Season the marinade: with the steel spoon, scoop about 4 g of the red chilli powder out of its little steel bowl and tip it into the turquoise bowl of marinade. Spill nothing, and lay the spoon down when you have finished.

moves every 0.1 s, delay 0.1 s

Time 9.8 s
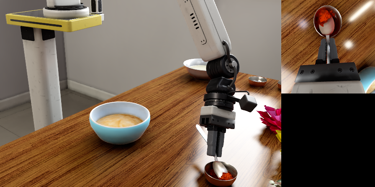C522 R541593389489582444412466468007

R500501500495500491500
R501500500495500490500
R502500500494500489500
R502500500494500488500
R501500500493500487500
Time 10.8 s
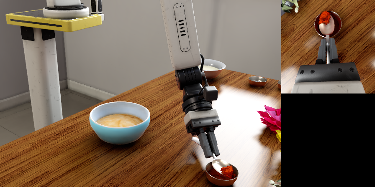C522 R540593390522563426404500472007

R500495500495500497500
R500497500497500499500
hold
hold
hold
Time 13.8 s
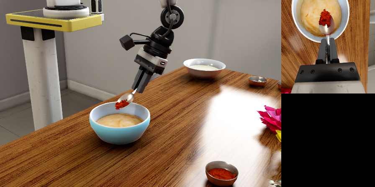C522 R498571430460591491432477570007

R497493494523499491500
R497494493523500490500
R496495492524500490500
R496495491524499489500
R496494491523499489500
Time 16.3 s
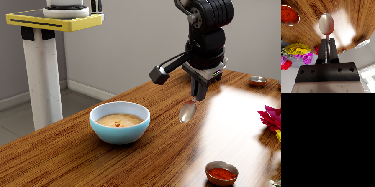C522 R533562396505591540442470576007

R532529477494508501500
R529528479495507501500
R523523484496506500500
R516517489497505500500
R509509493
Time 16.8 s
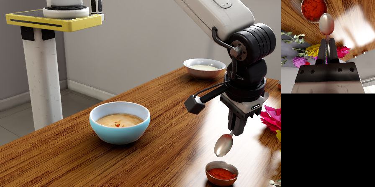C522 R549576385509595530455477586007

hold
hold
hold
R500505499
R501511499500501499500
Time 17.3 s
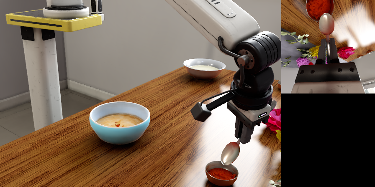C522 R552578383509595529457478587007

R501514499
R501512499
R500510500
R499508501500499500500
R497504502499493500500
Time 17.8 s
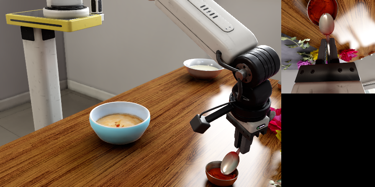C522 R552584383510595529458478588007

R494501505500486500500
R491501507500478500500
R489501507500472500500
R489501506500469500500
R490501505500469500500
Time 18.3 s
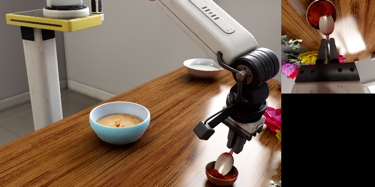C522 R548585385501595530433479571007

R491501504500469500500
R492501503500468500500
R492500502500468500500
R492501502500469501500
R494501501500471504500
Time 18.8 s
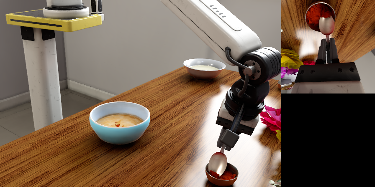C522 R544585387485595526405479523007

R496502500499472507500
R498502500497474511500
R499503501495476514500
R499504501492478514500
R499505501490478514500
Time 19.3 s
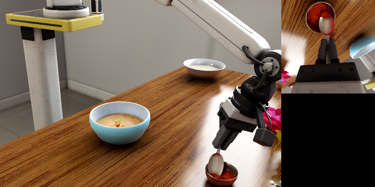C522 R541586387460591509410463476007

R499505502489477513500
R499505503489478511500
R500504502490482508500
R501503500492487504500
R501504500492494495500
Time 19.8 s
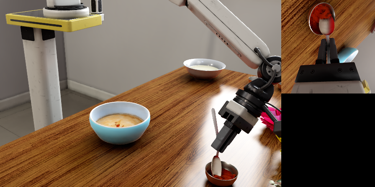C522 R541588388445579473435439455007

R500504502491498487500
R499505503490500481500
R499506503490500478500
R498506502489500478500
R499507502489500479500
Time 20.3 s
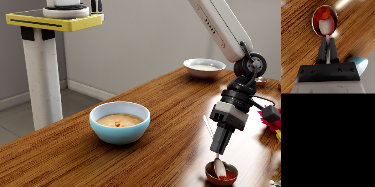C522 R541591389466583456424448461007

R500507502490500481500
R501506501492500483500
R501505501493500485500
R500502500495501489500
R500501500496501491500
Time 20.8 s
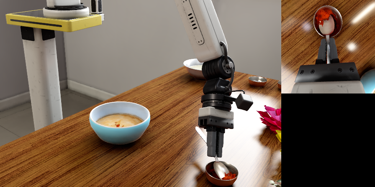C522 R541594390493581442410470468007

R501501499495500490500
R502500500494500489500
R501500500493500488500
R501499500493500487500
R498499501493500486500
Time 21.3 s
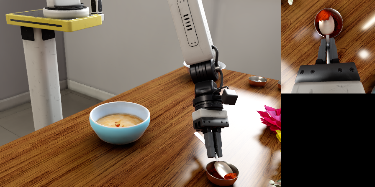C522 R541594390508575434406484471007

R497498502492500485500
R497498502491500486500
R498497501491500488500
R499495501493500493500
R500495500495500497500
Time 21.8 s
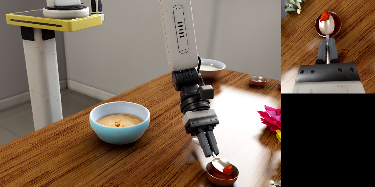C522 R540593390525560424404503471007

R500497500
hold
hold
hold
hold
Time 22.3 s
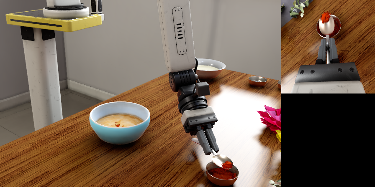C522 R540592391526556421404505471007

hold
hold
R496496505500503500500
R492491510500507500500
R486484519500513500500
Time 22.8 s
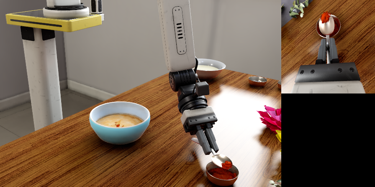C522 R539591391525556421404505473007

R479479527500518500500
R475476531500521500500
R473476532500522500500
R471482533501524500500
R469490533501526500500
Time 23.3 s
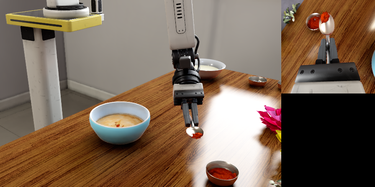C522 R528580405499556417400505504007

R467497532500527501500
R466500532500527501500
R465501532501527500500
R466501532501527500500
R470500529503525499500
